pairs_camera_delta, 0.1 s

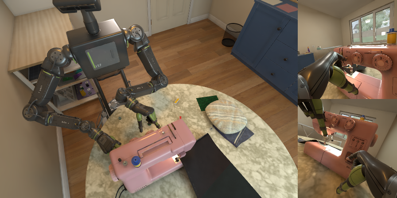R -139 266 794, 66 57 49, 47 20 -86, 72, tips 15 -12 123, 15 106 123, 7 44 74, -10 40 66, -22 39 60. L 8 144 717, 34 93 11, -80 23 55, 69, tips 15 12 123, 15 -100 125, 6 -44 74, -10 -40 66, -21 -39 60. Base. Camera 884, -5 -57 -82

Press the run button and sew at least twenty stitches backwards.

R: position x=+0 y=+2 z=+3 rotation rx=+0.5 ry=-0.3 rz=+0.3 grip=-4 thumb thumb_x=+0 thumb_y=+0 thumb_z=-1 index index_x=-1 index_y=-6 index_z=+2 middle middle_x=+0 middle_y=+0 middle_z=+0 ring ring_x=+0 ring_y=+0 ring_z=+0 little little_x=+0 little_y=+0 little_z=+0 | L: position x=-4 y=-5 z=+5 rotation rx=+0.2 ry=+0.0 rz=+0.1 grip=+4 thumb thumb_x=+0 thumb_y=+0 thumb_z=+0 index index_x=+1 index_y=-7 index_z=-2 middle middle_x=+0 middle_y=+0 middle_z=+0 ring ring_x=+0 ring_y=+0 ring_z=+0 little little_x=+0 little_y=+0 little_z=+0 | base forward=+0 left=+0 turn_left=+0.0
